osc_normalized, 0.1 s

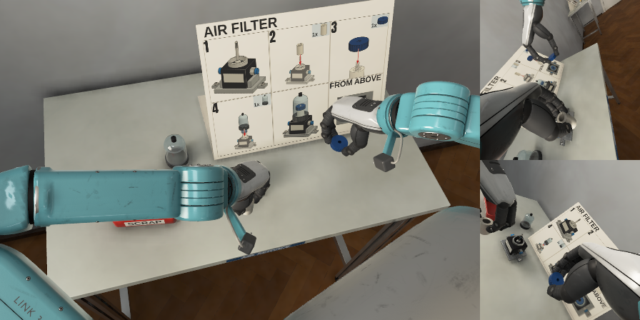R 517 -65 183, 0 0 -100, 82 57 0, 22, tips 15 27 124, 24 63 125, 6 65 125. L 422 108 137, 0 0 -100, -77 64 0, 17, tips 15 -31 124, 24 -63 125, 6 -62 126. Base. Camera 127 166 799, 50 -6 -86, -5 -100 5

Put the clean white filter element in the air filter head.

[0.000, 0.000, 0.000, 0.000, 0.000, 0.000, 0.85, 0.000, 0.000, 0.000, 0.000, 0.000, 0.000, 0.000, 0.000, 0.000, 0.132, 0.005, 0.029, -0.001, -0.002, 0.023, 0.97, 0.000, 0.000, 0.000, 0.000, 0.009, -0.010, 0.000, 0.000, 0.000, 0.000, 0.000, 0.000]
